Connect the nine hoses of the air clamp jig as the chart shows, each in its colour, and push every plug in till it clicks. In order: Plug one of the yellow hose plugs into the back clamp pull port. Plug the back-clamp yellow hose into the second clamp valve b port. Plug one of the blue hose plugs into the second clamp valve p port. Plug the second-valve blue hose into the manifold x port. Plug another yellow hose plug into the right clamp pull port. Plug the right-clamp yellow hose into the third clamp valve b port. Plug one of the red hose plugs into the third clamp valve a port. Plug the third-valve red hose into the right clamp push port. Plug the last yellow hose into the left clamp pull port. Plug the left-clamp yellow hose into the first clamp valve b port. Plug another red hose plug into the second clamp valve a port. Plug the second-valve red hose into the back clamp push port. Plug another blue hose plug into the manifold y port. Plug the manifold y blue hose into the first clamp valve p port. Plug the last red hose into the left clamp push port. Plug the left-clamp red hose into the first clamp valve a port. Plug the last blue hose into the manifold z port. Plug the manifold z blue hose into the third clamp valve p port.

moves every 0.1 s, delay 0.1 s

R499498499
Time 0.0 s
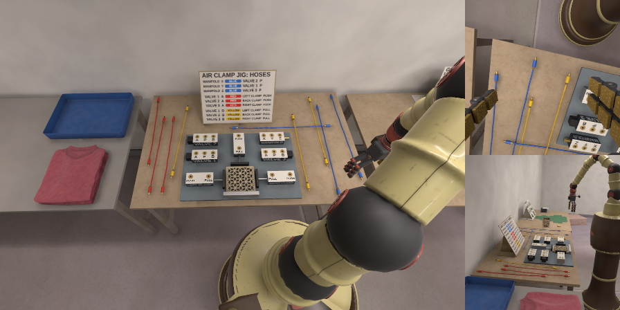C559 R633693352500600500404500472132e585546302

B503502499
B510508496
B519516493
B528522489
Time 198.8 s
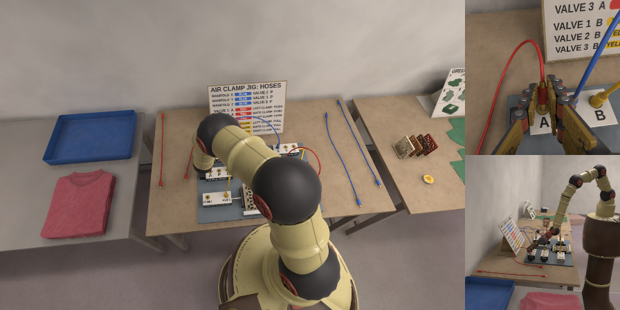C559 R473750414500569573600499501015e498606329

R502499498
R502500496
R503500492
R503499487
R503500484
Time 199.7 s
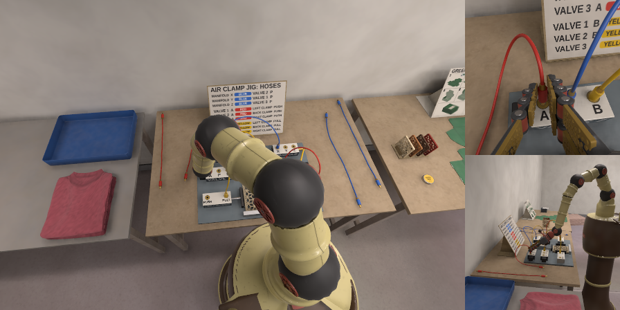C559 R473749410499566575600500501015e496606327

R504516493
R504512497
R504510498
hold
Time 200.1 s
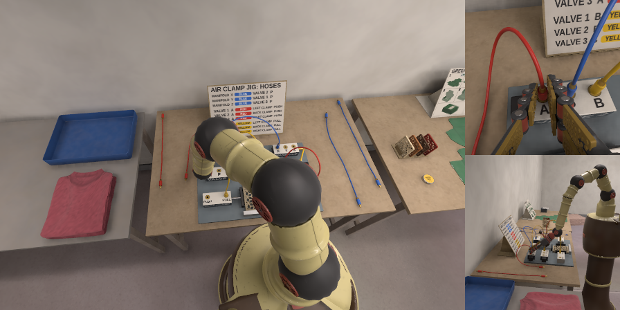C559 R473752410499567574600500501015e496608328

hold
R504507499
R503502500
R502497501
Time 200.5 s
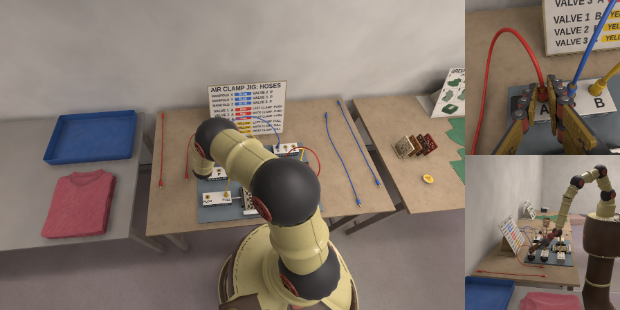C559 R473752410499567574600500501015e496608329

R501496501
hold
hold
hold
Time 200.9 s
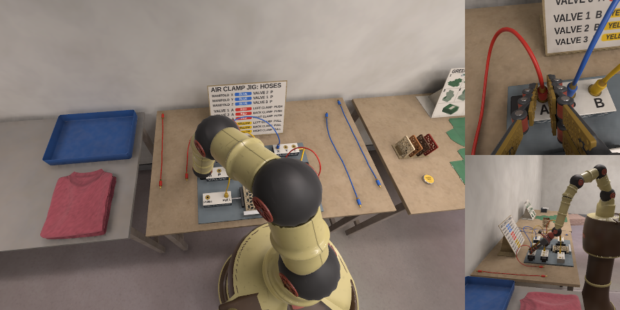C559 R473752409499569573600500501015e497606327

hold
R501495501
hold
R501494501
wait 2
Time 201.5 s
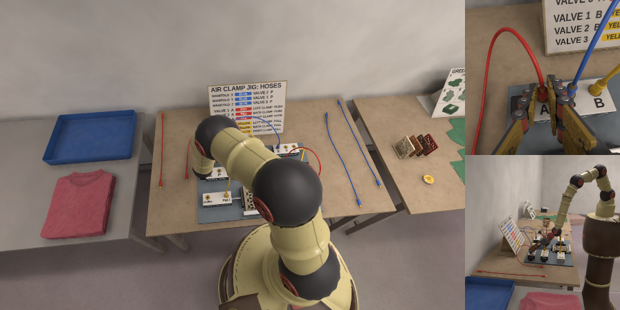C559 R474752408499569572600500501015e497606327

R501498499500500500500
hold
hold
hold
hold
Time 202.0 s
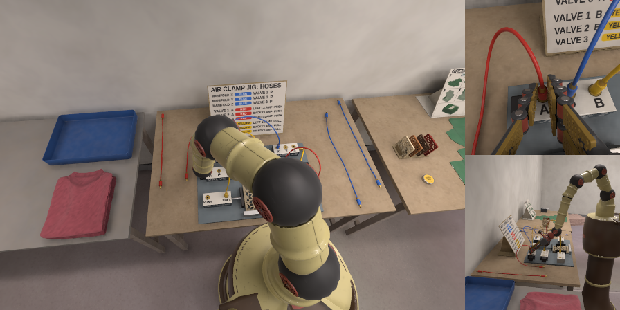C559 R473752409500569572600499501015e497606327

hold
hold
hold
R501498499500500500514
R501498499500500500513
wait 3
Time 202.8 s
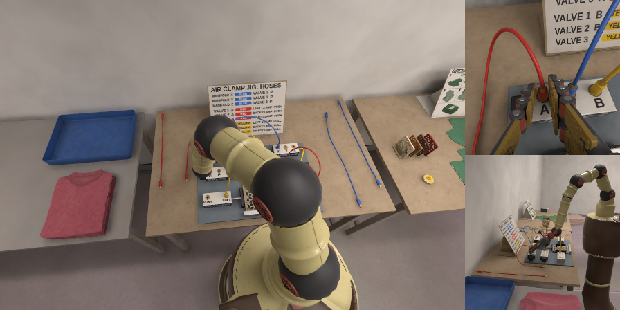C559 R473751409500569572600499501027e496606327

hold
R502496498
R502484490501500500500
R502470480
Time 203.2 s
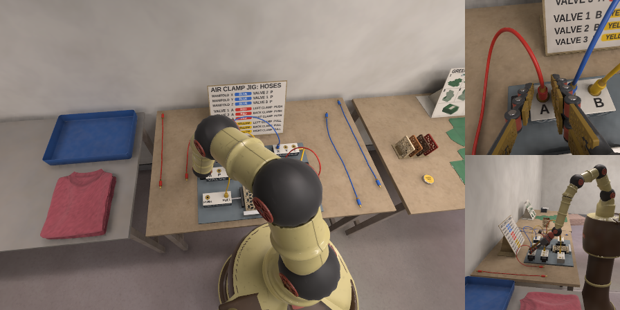C559 R473750407500569572600499501028e497604326

R501456471500500500500
R501451468497500500500
R500453475489499500500
R497461483482498499500
